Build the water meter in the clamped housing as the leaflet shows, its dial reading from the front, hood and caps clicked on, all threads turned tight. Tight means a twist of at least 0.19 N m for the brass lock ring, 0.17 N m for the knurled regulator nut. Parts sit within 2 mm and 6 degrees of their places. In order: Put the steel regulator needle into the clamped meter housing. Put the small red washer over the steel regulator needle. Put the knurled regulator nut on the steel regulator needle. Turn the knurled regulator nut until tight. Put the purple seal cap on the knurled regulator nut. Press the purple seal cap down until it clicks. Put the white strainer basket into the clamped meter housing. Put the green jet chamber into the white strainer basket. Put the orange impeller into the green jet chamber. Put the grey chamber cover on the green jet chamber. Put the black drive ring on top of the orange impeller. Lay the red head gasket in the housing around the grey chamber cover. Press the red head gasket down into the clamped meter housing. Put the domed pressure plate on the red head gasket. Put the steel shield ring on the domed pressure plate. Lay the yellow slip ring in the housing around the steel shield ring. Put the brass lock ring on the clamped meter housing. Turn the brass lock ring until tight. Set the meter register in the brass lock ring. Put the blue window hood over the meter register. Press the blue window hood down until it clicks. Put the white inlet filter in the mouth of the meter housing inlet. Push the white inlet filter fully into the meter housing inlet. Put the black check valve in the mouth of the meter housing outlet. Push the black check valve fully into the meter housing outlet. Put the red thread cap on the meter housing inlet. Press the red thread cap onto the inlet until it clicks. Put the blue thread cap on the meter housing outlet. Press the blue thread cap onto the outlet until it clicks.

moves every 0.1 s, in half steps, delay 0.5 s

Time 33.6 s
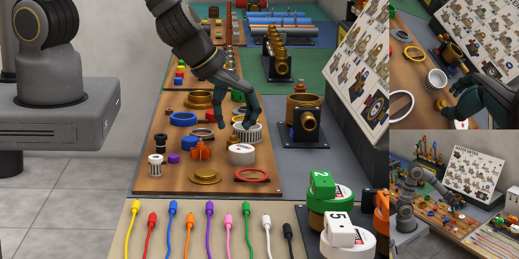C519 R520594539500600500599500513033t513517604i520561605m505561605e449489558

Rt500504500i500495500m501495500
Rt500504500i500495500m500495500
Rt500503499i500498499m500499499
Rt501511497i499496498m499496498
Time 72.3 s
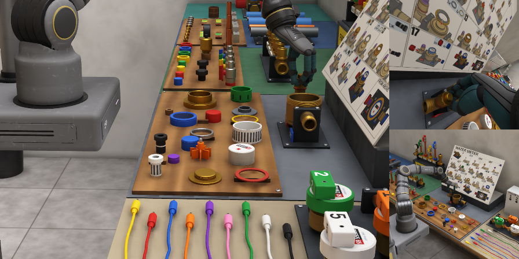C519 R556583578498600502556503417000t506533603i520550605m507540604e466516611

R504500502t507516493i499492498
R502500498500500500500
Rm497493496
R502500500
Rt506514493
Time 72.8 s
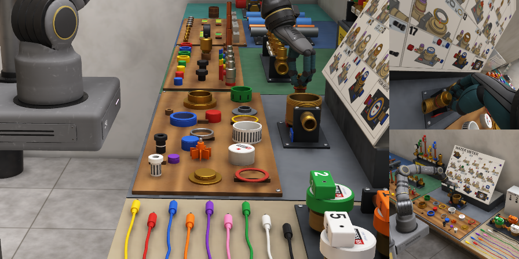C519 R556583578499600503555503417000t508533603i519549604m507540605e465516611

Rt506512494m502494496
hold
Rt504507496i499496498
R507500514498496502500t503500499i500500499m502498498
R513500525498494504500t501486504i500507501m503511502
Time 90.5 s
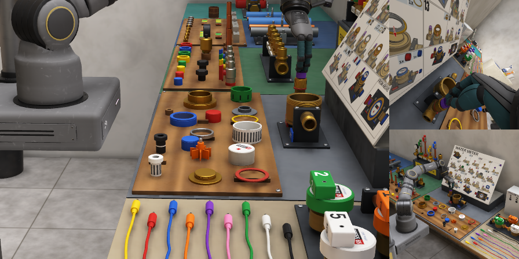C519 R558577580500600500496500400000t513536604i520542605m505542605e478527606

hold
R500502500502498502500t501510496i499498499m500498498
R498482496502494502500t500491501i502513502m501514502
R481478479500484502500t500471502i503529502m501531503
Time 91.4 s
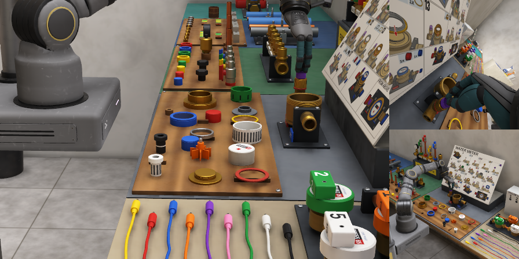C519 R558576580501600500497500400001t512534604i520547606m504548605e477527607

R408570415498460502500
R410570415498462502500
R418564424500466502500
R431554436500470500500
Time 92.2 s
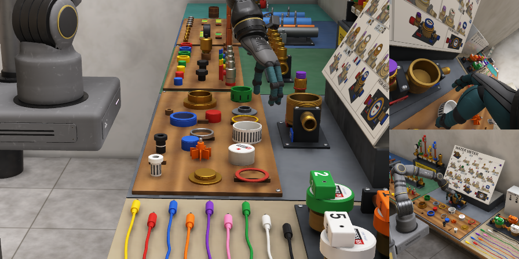C519 R535587558500600500536500407066t512500605i520579605m506579605e458510611

hold
hold
hold
hold
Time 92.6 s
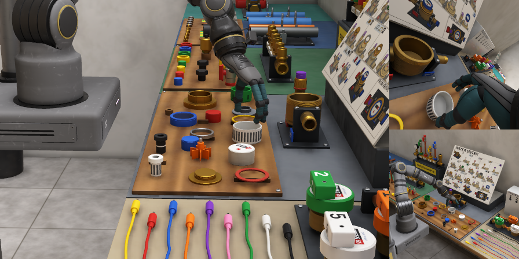C519 R528593552500600500546500411066t512500605i520579605m506579605e456505607

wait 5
R502512498
R502524498
R502536498
R500538498502500500500t500502500i500496500m500497500
R500528498t500504500i500494500m500495500
R500518498i500494500m500495500
Rt500504500i500494500m500495500
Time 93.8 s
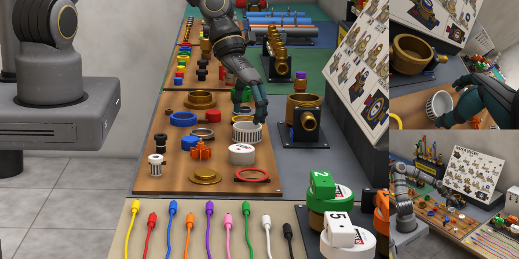C519 R528593552500600500546500411066t512500605i520579605m506579605e456505607

Rt500504500i500494500m500495500
Rt500504500i500495500m500495500
Rt500499500i500500501m500495500
Rt501500500i500499500m500499500
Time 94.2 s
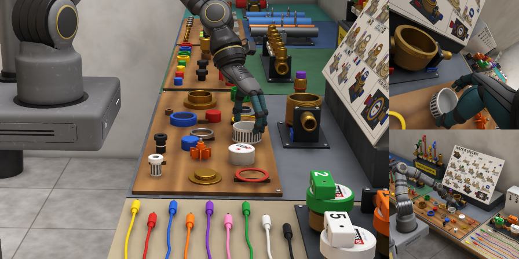C519 R528598552500600500546500411062t512502605i520575605m506576605e459507608

Rt501507500i500496500m500498500
R500496498t501515499i499493499m500496499
R500474498500496500500t500519499i499492499m500493499
R502444500500490500500t500517499
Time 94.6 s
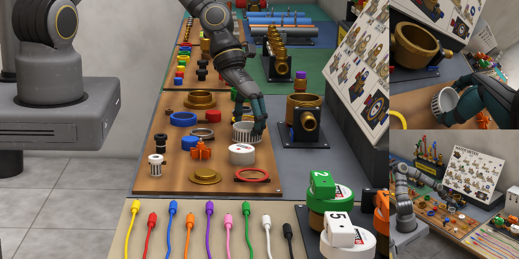C519 R528599552500600501546500411053t512504605i520570605m506570605e459507607

R512410505500482500500t501518498i499490499m500491498
R530388509500474500500
R559390521500470500500
R589408530498468500500
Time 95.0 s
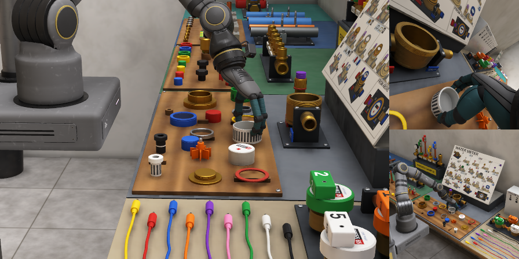C519 R528599552500600501546501411051t513506604i520569605m506569605e459507607

R614440542498468500500
R626468546500468500500
R618496544500472500500
R598514535502476500500
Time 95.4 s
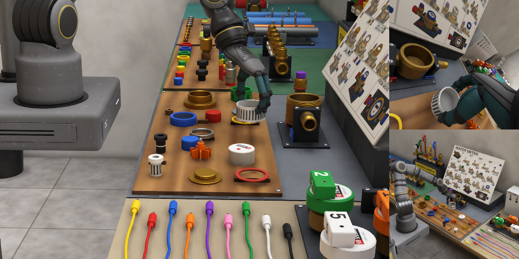C519 R530586553500600501554500416050t512506604i520569605m506569605e454501604

R563518523
hold
R514506505
hold
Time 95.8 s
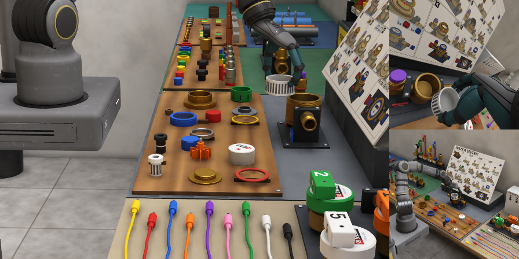C519 R547577559500600500568500426050t512506604i520569605m506569605e457500600

hold
hold
hold
R500502498
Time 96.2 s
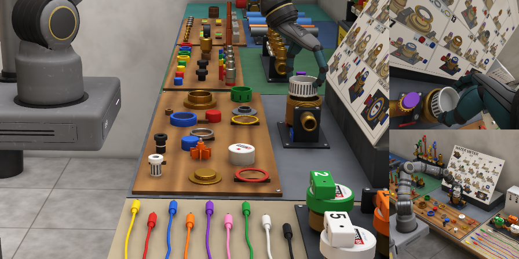C519 R557579563499600500573501432050t512506604i520569605m506569605e465504598

R502506500
R502510500
R504514500
R502514498
R502516498
R500516498
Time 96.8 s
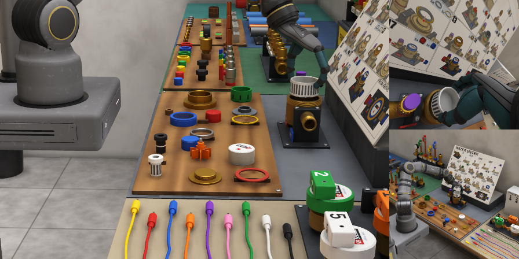C519 R557579563500600500574500432050t512506604i520569605m506569605e465504598

R500516500
R502518500
R500516498
R500514498t501509500i500495500m500496500
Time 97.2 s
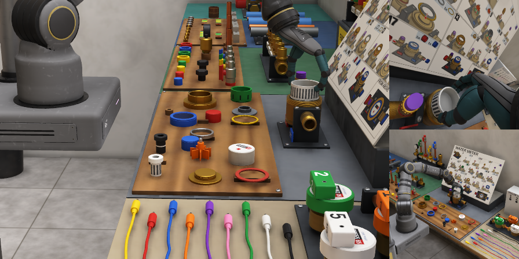C519 R558581563500600500574500432050t512506604i520569605m506569605e466505598

R500510500t499500500i500499500m500499500
Rt500499500i500501500m500501500
Rt500499500i500502500m500502500
R500502498t500499500i500503500m500503500
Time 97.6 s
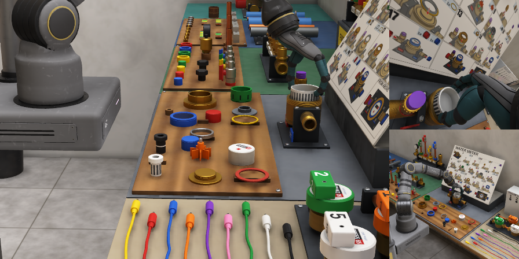C519 R558584563500600500574500432050t512506604i520569605m506569605e467506599

Rt500498500i500503500m500503500
Rt500497500i500503500m500505500
Rt500498500m500505500
Rm500505500
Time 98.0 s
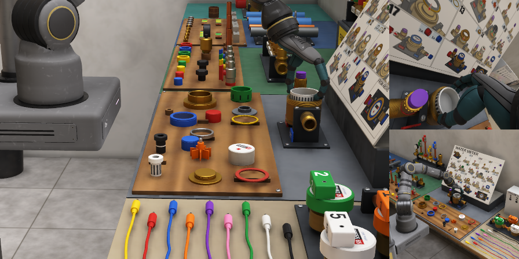C519 R557585563500600500574500432054t512504604i520570605m506570605e467507599

Rt500501500i500502500
Rm500501500
Rt501501500
Rm500499500
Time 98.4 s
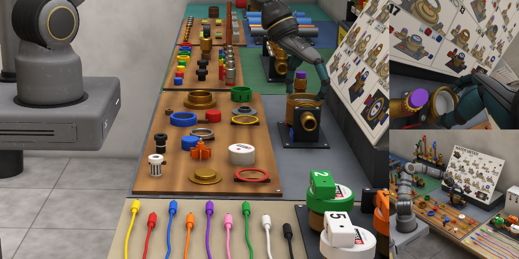C519 R557585563500600500574500432059t512502604i520573605m506573605e467507599

R500484500500498500500t501502500
R500458504500496500500
R491432520500492500500t500501500
R478416547500486500500
R462426578500482500500
R451454606500480500500
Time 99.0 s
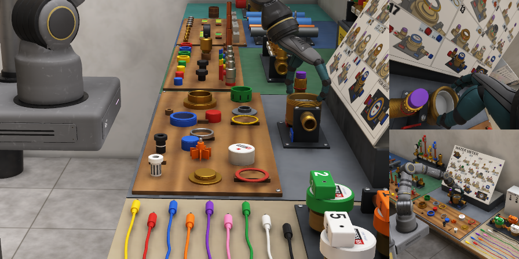C519 R557585563500600500574500432061t512502604i520575605m506576605e468507599

R442484621500482500500
R439506631500482500500
R437516633500484500500e432500543
R437520633500484500500
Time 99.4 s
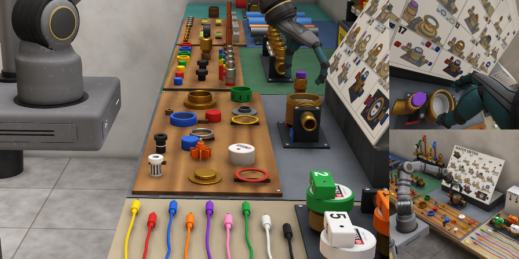C519 R556576567500600500577500436060t513503604i520575605m506576605e463503598

R437522633500484502500
R439526633500482502500
R442540625500482502500
R446560615500480500500
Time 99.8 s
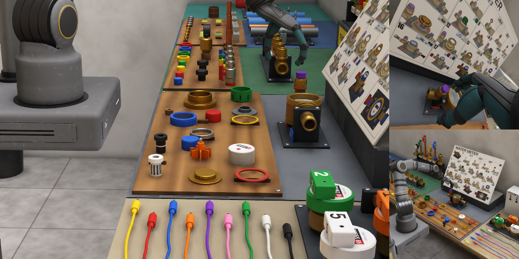C519 R547573586500600500583500444060t513503604i520575605m506576605e452498602

R455580594502482500500
R469594567502484500500
R482584537502488500500
R491556516
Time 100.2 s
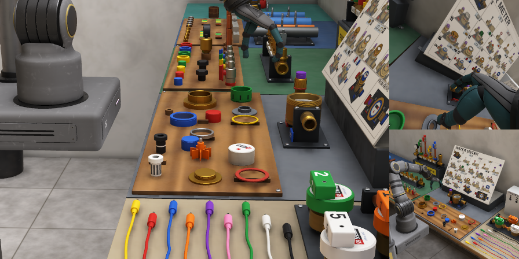C519 R538576606500600500587500451060t513503604i520575605m506576605e442499608

R496528504
R498510500500498500500
hold
hold
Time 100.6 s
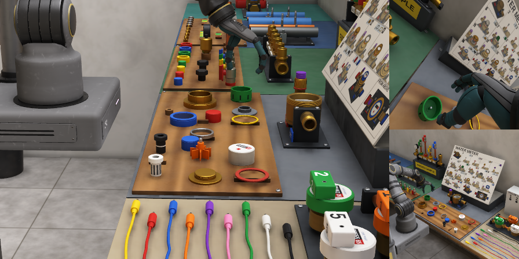C519 R531588621500600500592500460060t513503604i520575605m506576605e438504614

hold
hold
R502510498
R502522498
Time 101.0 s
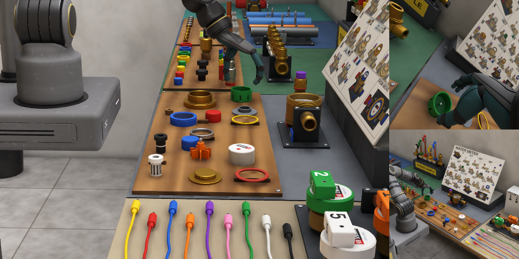C519 R530593622500600500592500462060t513503604i520575605m506576605e438506616

R502532500
R502534498t500504500i500497500m500497500
R502526498t500506500i500495500m500495500
R500518498t500506500m500495500
Rt500505500i500495500m500495500
Rt500505500i500495500m500495500
